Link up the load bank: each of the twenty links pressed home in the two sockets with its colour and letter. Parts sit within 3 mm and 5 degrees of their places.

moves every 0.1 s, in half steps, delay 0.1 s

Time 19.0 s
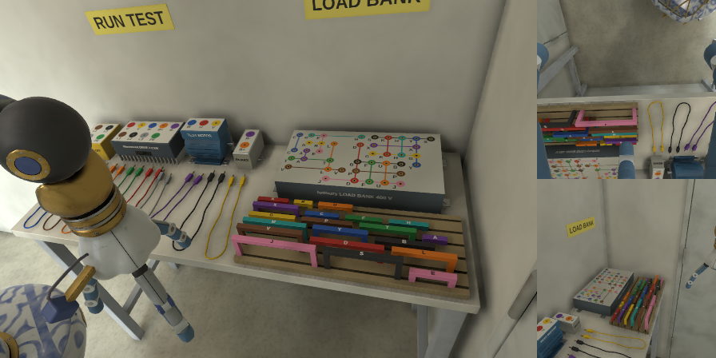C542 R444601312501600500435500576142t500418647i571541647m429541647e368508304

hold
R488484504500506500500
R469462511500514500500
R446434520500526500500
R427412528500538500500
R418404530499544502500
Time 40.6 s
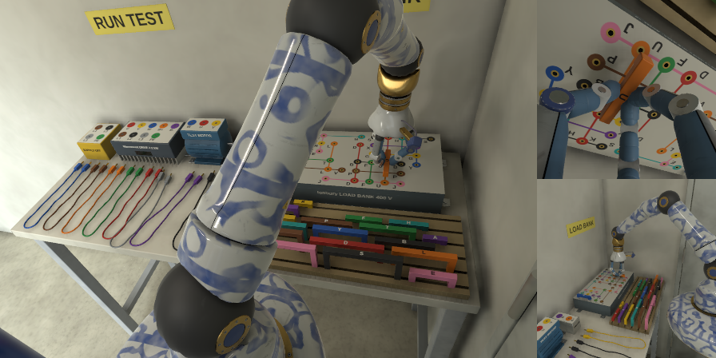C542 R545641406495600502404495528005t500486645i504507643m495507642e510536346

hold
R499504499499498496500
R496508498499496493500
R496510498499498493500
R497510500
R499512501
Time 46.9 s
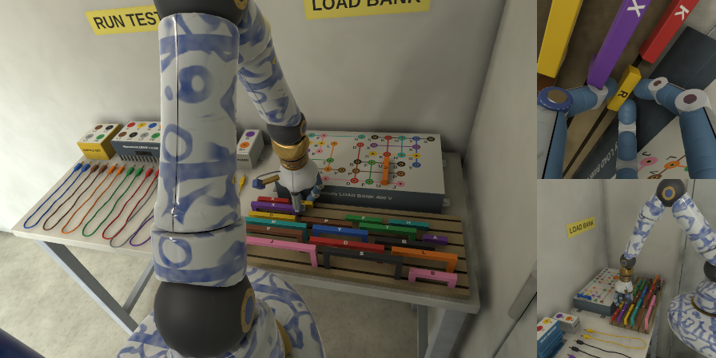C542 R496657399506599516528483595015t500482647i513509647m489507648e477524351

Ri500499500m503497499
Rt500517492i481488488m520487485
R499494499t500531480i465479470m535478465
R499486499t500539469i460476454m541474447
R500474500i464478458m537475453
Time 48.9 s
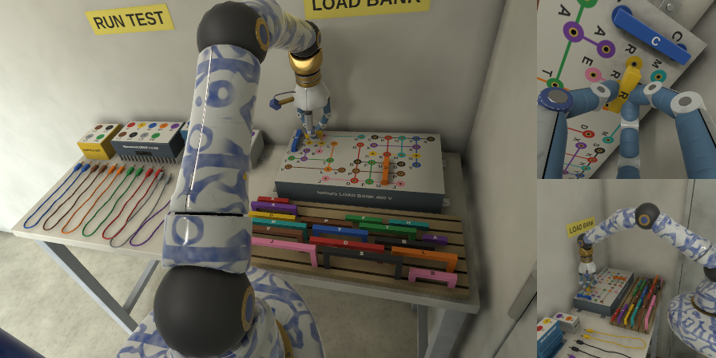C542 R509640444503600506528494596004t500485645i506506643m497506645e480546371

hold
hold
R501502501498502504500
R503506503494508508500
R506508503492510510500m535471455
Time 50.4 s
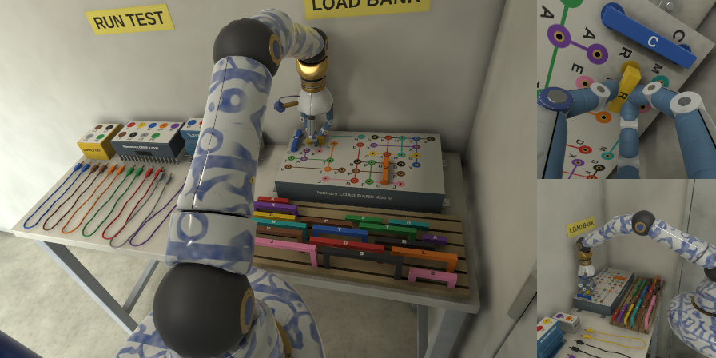C542 R509646445498600502533498595004t500485645i506506643m497505645e483552374

R501522501
R501526501
R501530501t500537472m538475452
R501502501
hold
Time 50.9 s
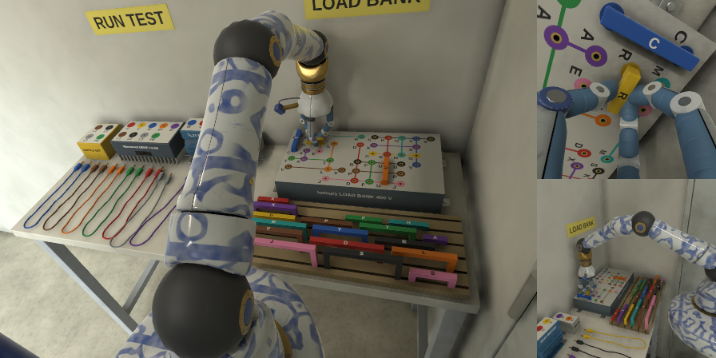C542 R509646445498600503533498595004t500485645i506506643m497506644e483552374

Ri465477459
hold
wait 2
R501502501t500521489i479486483m523484480
R501500501t500499500i499500500m501500500
Ri501500500m499500500
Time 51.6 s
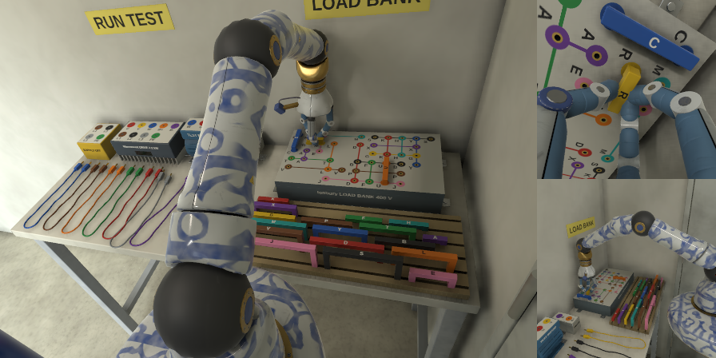C542 R509646445498600502533499594005t500484645i507506643m497506645e483552373

R500500500t500499499i500501499m499500499
R500500500t500500499i501501499m499500499
Rt500499499m499501499
R500494500t500495500i506503501m492503500
R499486499t500494501i508503502m489504501
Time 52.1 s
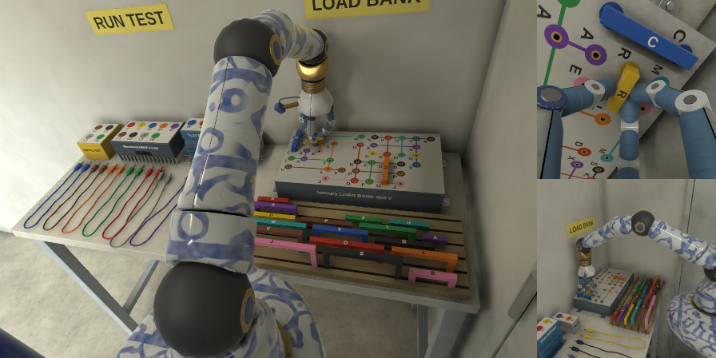C542 R509646445498600502533498594013t500480645i510508643m493508645e483552373

R496470496i508503503m489503502
R489458485497500500500t500500501i502500502m499497501
R465456459497498500500t500503501i499499502m502497501
R439462433494498500500t500504501i498498501
R418478410494498500500t500504500i497497500m504498500
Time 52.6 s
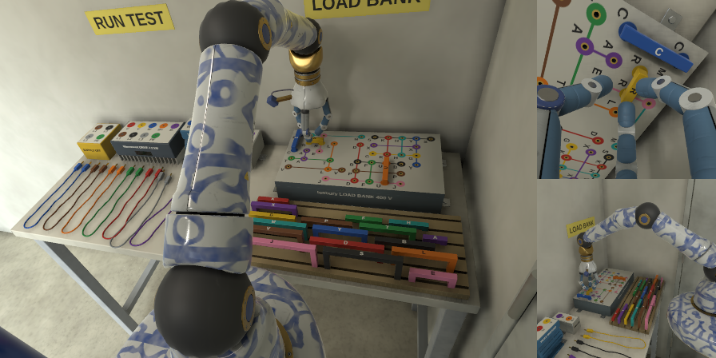C542 R502636437498600501532500595021t500478647i515509647m487508647e478540367

R407496398493496498500t500505500i496497500m504497500
R403512394492496500500t500505500i495497500m504497500
R407524398492498500500t500505500m503498500
R419538411492498500500t500505500i496498500
R437544430493496501500t500505500
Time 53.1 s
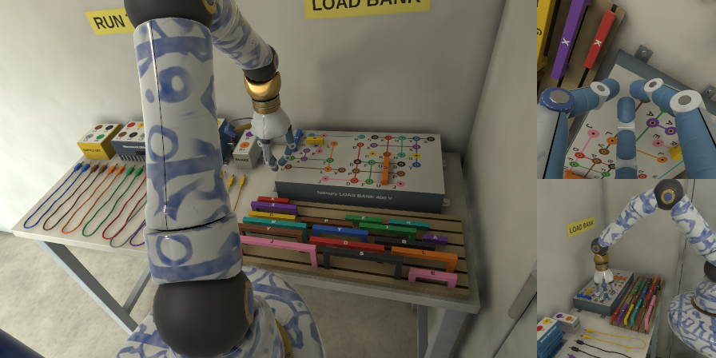C542 R479640411499600496530504595008t500485647i510506647m491505647e466525353

R462544459t500505500
R482538481t500505497i493496496m507496496
R495522494497500500500t500502500i500500499m501500500
Ri501500500m499501500
hold
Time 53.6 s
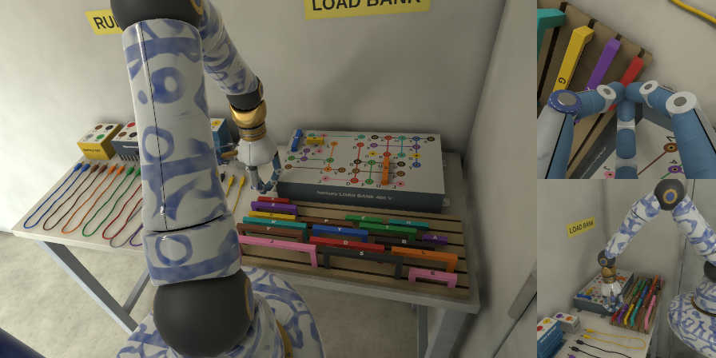C542 R473648406499600493529507595002t500490647i508504646m492504646e464526355

R501500501
R497500503
R478504509
R458510514
R450518516
R454524515
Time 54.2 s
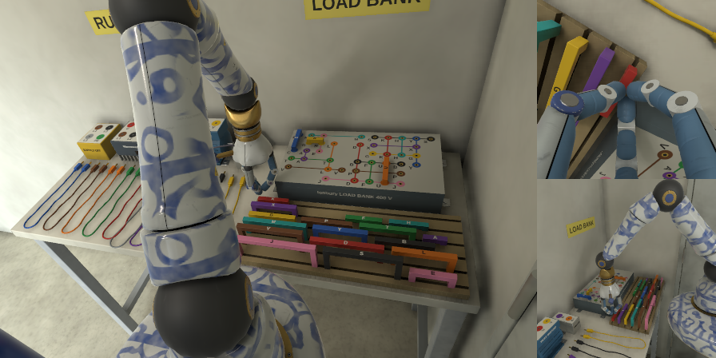C542 R468649408499600493529507595003t500490647i508504646m492505646e461528357

R471528510
R490530504
R507518496
R523506493
R542500486
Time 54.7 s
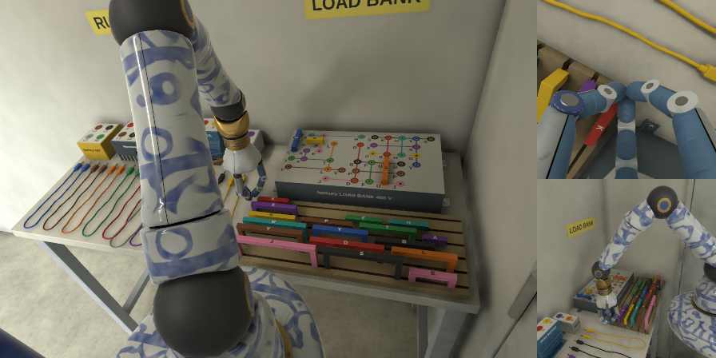C542 R464655409499600493529507596003t500490647i508504646m492505646e460531360

R556500484
R563498483
R567498482
R567498482m500501501
R562498482t500497500i503502500m497503501
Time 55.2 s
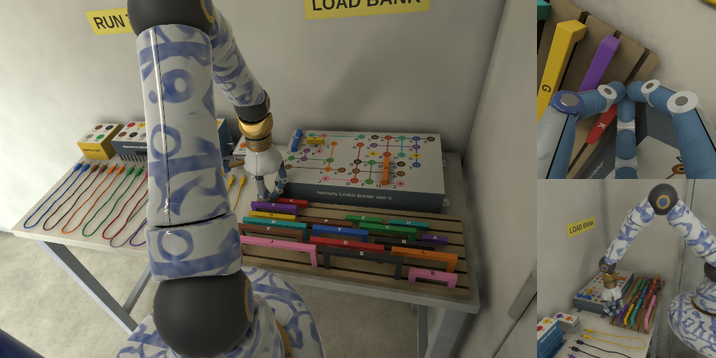C542 R479655404499600493529507595002t500490647i508504646m492504646e469529358

R547488487t500492500i507505500m491506501
R537478490503498500500t500491500i508505501m488508501
R542468489513500496500i507505501m489507501
R550466487522500494500i505504500m492506500
R550478487523500493500i502501500
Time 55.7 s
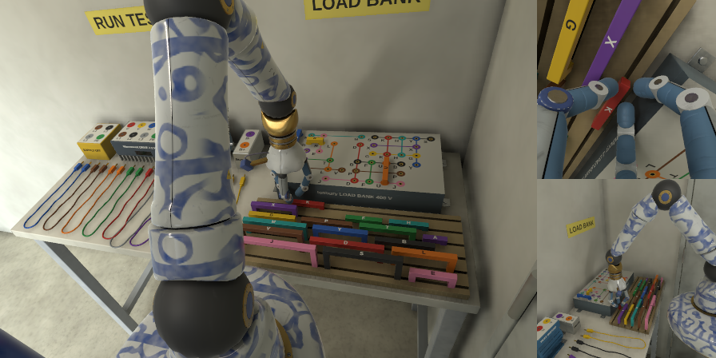C542 R492650401500600499529501596023t500481647i516509647m482510647e474523351

R542492489519500494500i500500499m501499500
R523498495510500496500i499499500m504497500
hold
R500500500501500499500
hold
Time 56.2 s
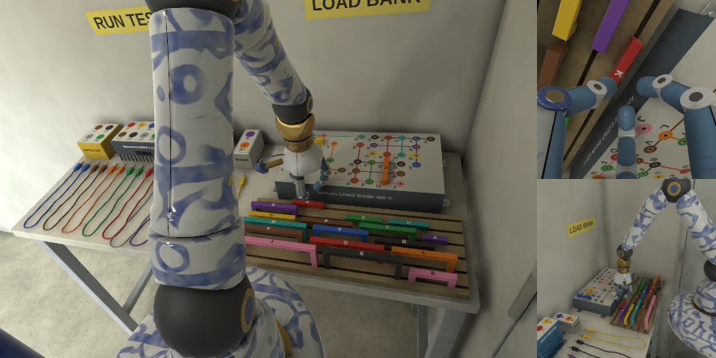C542 R499648399504599511528489595023t500481647i517509646m483510647e477521347

R499500499
R499504499
R499522499
R500540497
R500540497
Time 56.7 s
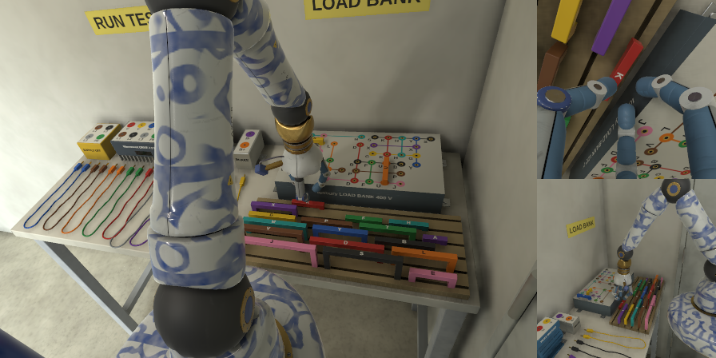C542 R499651399504599511528488595022t500481647i517509646m483509646e478523350

R500530500500500500500t500503500i498499500m502499500
R500518500t500505500i496499500m504499500
R500510500t500505500i496499500m504499500
Rt500500499i495498500m500501500
Rt500499499
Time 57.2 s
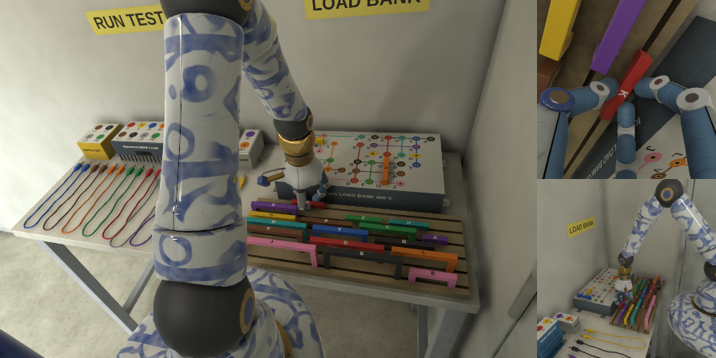C542 R499657398504599511528488595017t500483647i514509647m486509647e479525352

Ri495496500
Ri495496499
Ri495496499
Ri494496499
Ri494496499
